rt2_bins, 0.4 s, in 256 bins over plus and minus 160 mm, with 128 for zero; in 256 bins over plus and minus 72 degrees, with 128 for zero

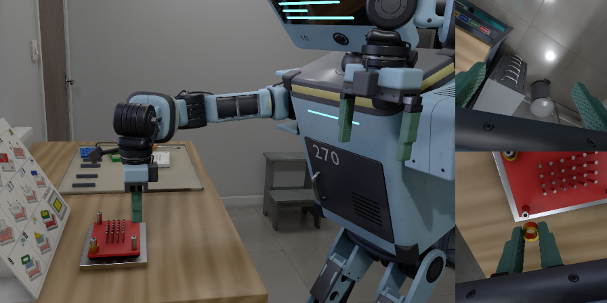R 597 -98 110, -1 0 -100, -31 -95 0, 19. L 332 277 337, 0 0 -100, 0 100 0, 110. Base. Camera 864 727 491, -49 -83 -26, -87 50 5

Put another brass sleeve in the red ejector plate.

0 130 131 128 128 128 128 230 128 128 128 128 128 128 0 128 128 128
